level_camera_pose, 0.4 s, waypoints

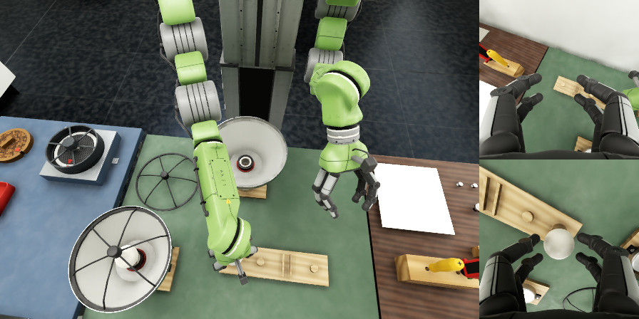R -32 789 120, 0 100 0, -92 0 -39, 57, tips 18 -37 146, 18 36 147, -18 36 147, -18 -36 147. L 223 547 186, 16 74 -65, -97 0 -24, 54, tips 18 35 146, 18 -35 147, -18 -35 146, -18 35 147. Base. Camera 890, -1 88 48, 100 2 0
R492697280500600500408500461057t500500500i500500500m500500500r500500500 L556637296516574435403500476054t500500500i500500500m500500500r500500500 B500500500

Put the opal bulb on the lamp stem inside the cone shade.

R492701280500600500408500461058t500499500
